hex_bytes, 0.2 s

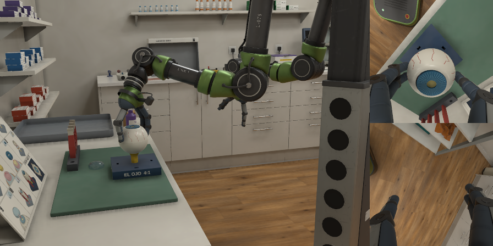R 216 390 1768, -30 91 30, -64 -42 64, 126, tips 0 -75 146, 12 74 147, -12 74 147. L -174 313 1176, 0 100 0, -60 0 -80, 85, tips 0 52 144, 12 -50 146, -12 -51 146. Base. Camera 448, -1 23 97, 100 2 0

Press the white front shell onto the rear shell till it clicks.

8017FD7FB8008008000008008008008008008008008008007FF8057F980080080092880087E81E8007A4811800797810800800800
